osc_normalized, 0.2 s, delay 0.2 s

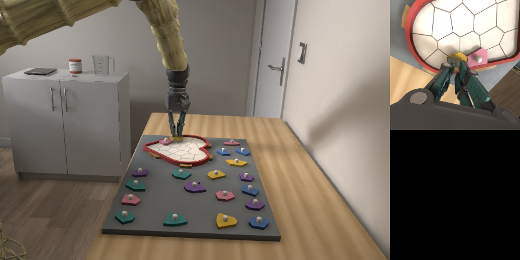R 800 -104 861, 0 0 -100, -94 34 0, 12. Base. Camera 163 -1203 1310, 52 79 -33, 84 -54 4

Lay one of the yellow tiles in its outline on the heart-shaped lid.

[0.000, 0.016, -0.024, 0.000, 0.000, 0.000, 1.00, 0.000, 0.000, 0.000]
